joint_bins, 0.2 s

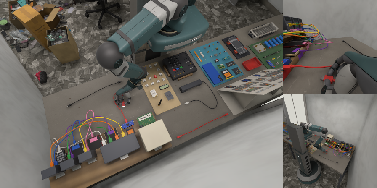R joints 69 89 125 -91 57, 223 -328 803, 65 -28 -71, -37 -93 3, 5, tips 17 29 109, 19 55 110, 7 44 64. Torso joints 800. Base. Camera 520 -355 1690, -33 18 -93, 40 92 3

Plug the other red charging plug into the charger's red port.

128 128 128 128 128 0 128 128 128 128 128 129 128 128 128 128 128 128 128
